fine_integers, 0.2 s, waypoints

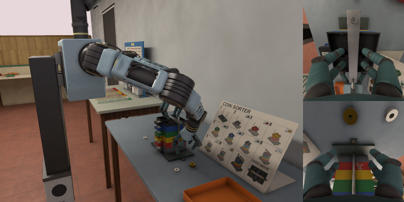R 475 -147 77, 1 45 -89, -100 2 0, 75, tips 19 -46 131, 19 45 131, -19 46 131, -19 -45 131. L 480 -13 201, 0 0 -100, 100 -3 0, 38, tips 19 27 131, 19 -28 130, -19 -27 131, -19 27 131. Base. Camera -83 -973 567, 41 88 -25, 90 -43 -2
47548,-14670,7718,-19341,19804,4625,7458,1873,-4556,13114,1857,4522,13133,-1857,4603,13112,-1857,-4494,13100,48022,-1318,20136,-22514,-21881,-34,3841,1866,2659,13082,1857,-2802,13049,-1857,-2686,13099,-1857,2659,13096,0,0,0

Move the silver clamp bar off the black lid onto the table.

47537,-14660,7725,-19347,19811,4616,7534,1871,-4608,13086,1857,4578,13079,-1857,4592,13057,-1857,-4541,13080,47957,-1318,19875,-22527,-21896,-56,1888,1866,1831,13083,1857,-1721,13049,-1857,-1809,13100,-1857,1782,13097,-2,-8,-2
